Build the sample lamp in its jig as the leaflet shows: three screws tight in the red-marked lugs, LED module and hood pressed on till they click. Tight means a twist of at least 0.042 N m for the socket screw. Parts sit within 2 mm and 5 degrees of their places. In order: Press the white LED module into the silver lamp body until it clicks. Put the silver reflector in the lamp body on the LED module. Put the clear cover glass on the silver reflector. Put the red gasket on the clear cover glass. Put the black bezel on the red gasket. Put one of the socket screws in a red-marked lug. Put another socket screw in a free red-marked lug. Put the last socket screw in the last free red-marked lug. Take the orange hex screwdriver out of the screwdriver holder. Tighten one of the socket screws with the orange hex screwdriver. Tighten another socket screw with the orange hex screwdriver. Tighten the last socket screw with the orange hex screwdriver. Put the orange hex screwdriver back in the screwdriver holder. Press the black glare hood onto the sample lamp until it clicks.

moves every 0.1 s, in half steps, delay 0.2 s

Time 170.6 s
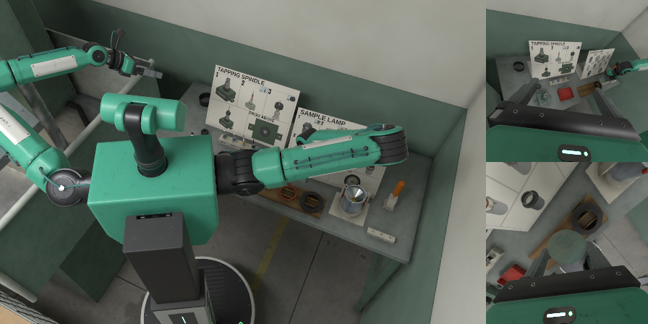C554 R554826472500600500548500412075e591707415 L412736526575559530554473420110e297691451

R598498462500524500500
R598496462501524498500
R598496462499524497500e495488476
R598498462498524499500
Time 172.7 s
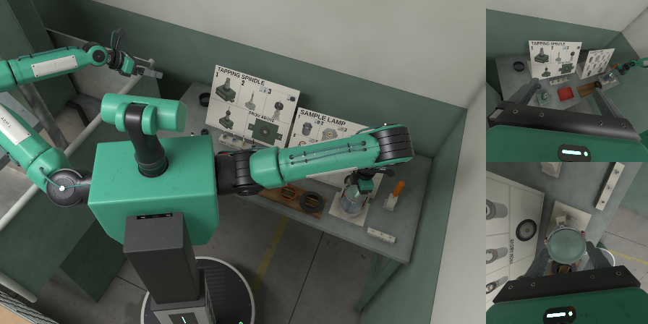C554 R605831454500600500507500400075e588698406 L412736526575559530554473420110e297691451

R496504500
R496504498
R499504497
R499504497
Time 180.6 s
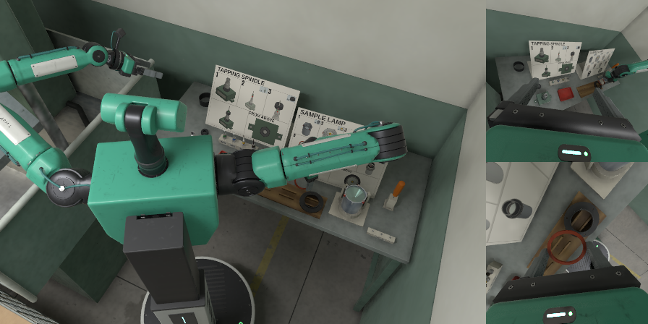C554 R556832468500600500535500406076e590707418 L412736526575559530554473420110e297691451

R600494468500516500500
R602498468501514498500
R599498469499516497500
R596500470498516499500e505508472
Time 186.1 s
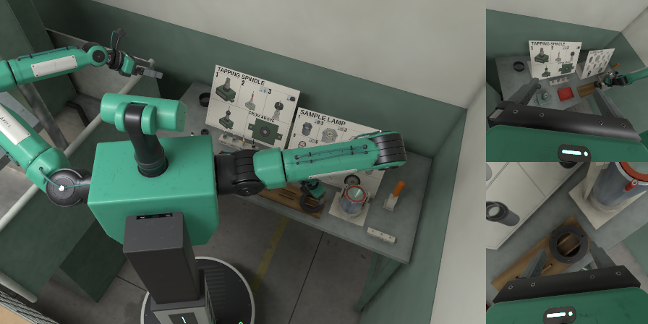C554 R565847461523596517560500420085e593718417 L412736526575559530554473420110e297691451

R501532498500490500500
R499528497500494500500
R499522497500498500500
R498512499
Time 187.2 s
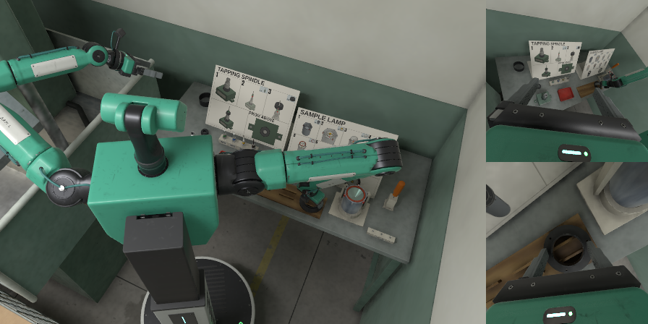C554 R566858461521596520568500427078e594728419 L412736526575559530554473420110e297691451

hold
R499498497
hold
R499498497500500500460
R499498497500500500460
R499498497500500500460
R499498497500500500490
R499498497501500498490
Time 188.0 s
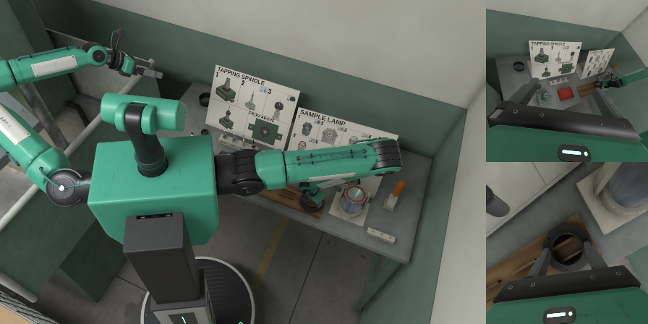C554 R566858461521596520568500427067e594728419 L412736526575559530554473420110e297691451

R499498497501500498490
R499498497
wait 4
R503472499500502500500
R507442499500506500500
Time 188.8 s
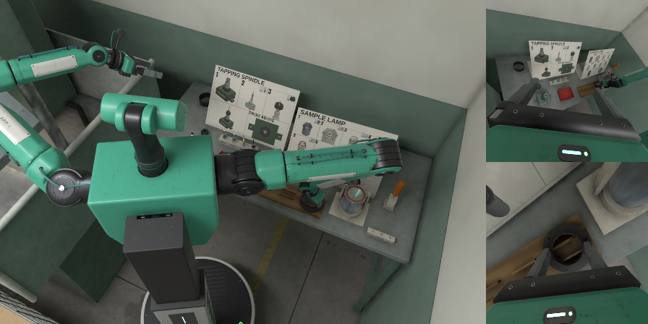C554 R566858461521596520568500427067e594728419 L412736526575559530554473420110e297691451

R514416497500514500500
R522400494500520500500
R528392496500522500500
R530392495500524500500
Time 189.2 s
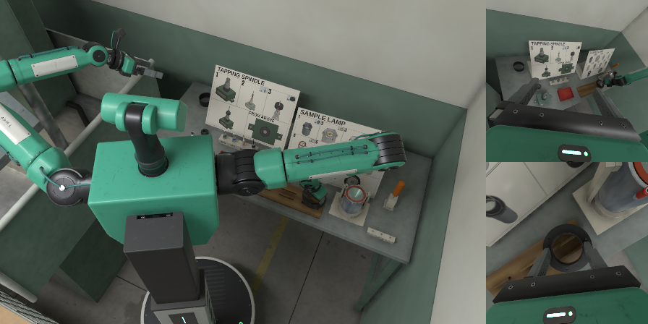C554 R568848461522596519564500423067e593717417 L413736526575559530554473420110e297691451

R539402490500526500500
R551418486500526500500
R567460474500524500500e471440492
R578500463500524500500e488480497
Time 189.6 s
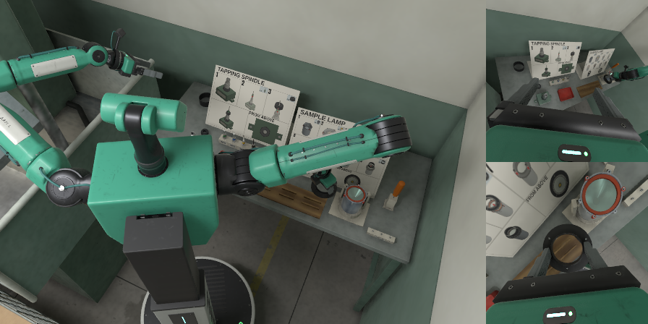C554 R575825460525596514549500413067e586693411 L412736526575559530554473420110e297691451

R563524468499520497500e506512502
R541530478499514497500
R518520488
hold
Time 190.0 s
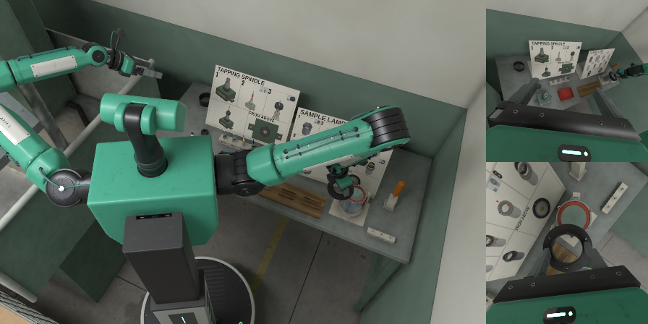C554 R589822454527596510534500406067e583686409 L412736526575559530554473420110e297691451

hold
hold
hold
hold
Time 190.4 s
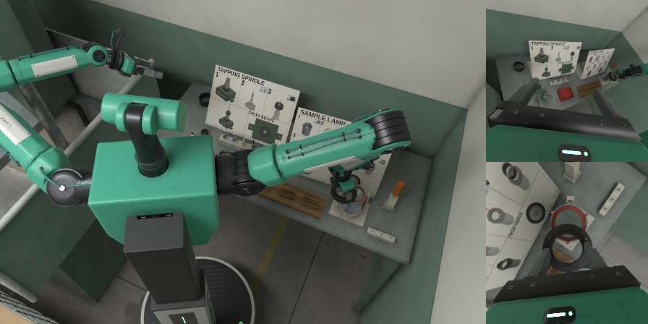C554 R592825453528596509531500405067e584688409 L412736526575559530554473420110e297691451

hold
hold
hold
R522496500500502500500
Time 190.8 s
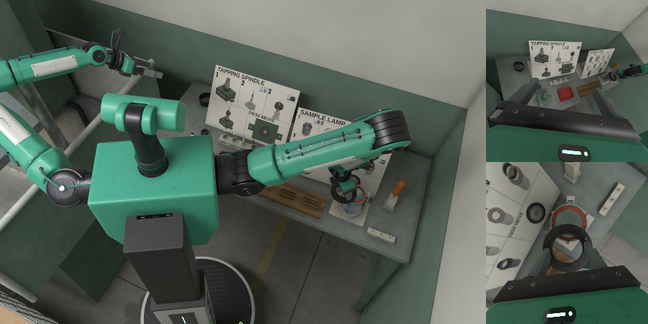C554 R592825453528596509531500405067e584688409 L413736526575559530554473420110e297691451

R547498502500506500500
R558500502500506500500
R555500503500506500500
R536508502e503508519
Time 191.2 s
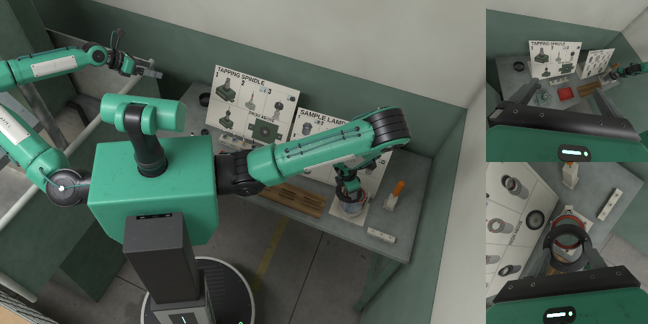C554 R599825454528596508529500404067e584688411 L412736526575559530554473420110e297691451

R515516500e508518512
R503510497e507514503
Re503506499
hold
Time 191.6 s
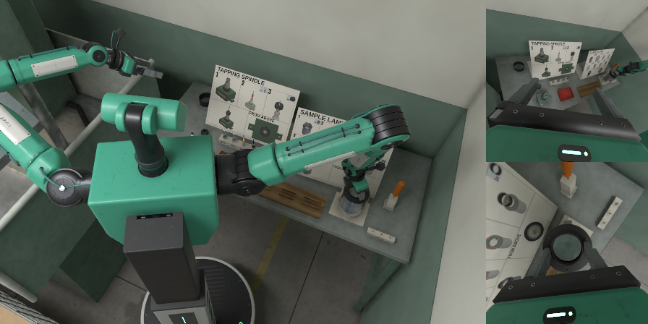C554 R606828454528596507527500404067e584689414 L412736526575559530554473420110e297691451

hold
R498498499
hold
R498500499
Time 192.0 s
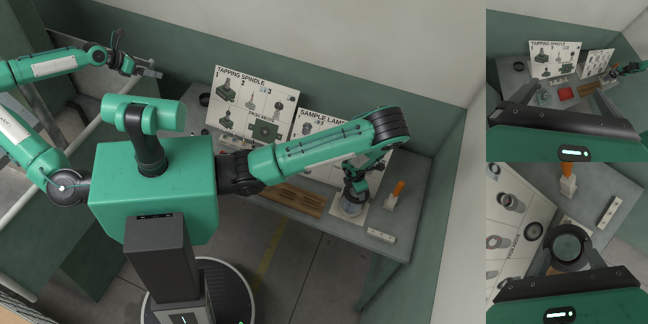C554 R606828454528596508527500404067e585690414 L412736526575559530554473420110e297691451

R497502497
R497504497
R499506497
R499506497
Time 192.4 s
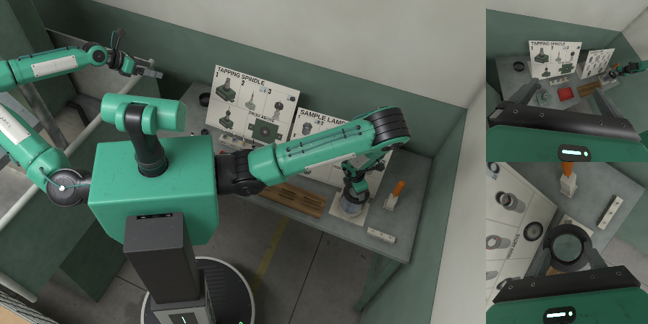C554 R606829454528596508527500404067e585691414 L412736526575559530554473420110e297691451

R499506497
R496506498
R497496497
hold
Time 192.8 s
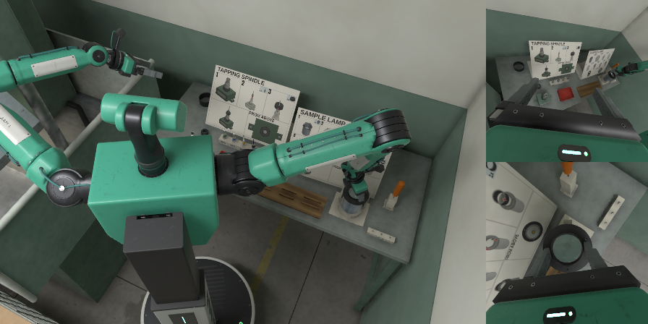C554 R606831454528596508527500404067e586692414 L412736526575559530554473420110e297691451

hold
hold
hold
hold
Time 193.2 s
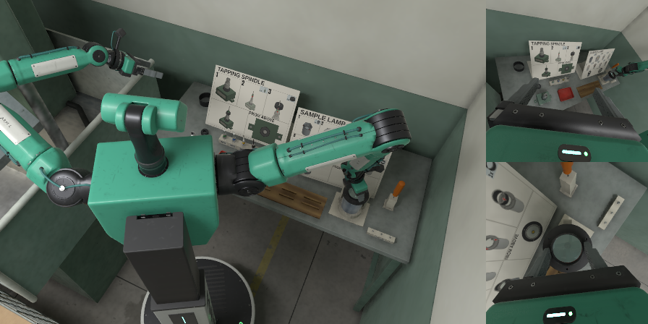C554 R606831454528596507527500404067e586692414 L412736526575559530554473420110e297691451

R499498497500500500514
R498498499500500500509
hold
hold
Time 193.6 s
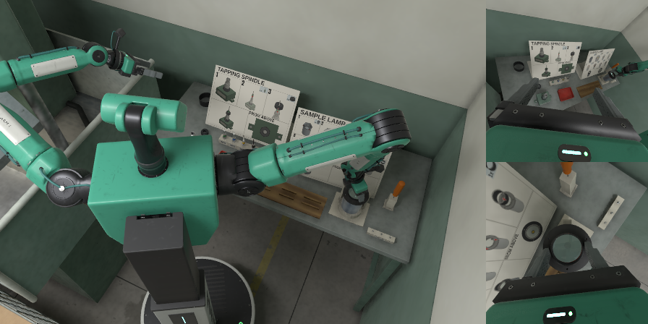C554 R606830454528596507527500404080e586692414 L412736526575559530554473420110e297691451

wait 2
R499494497
R499474493500500500503
R496454483500498500480
R492448456498494504500
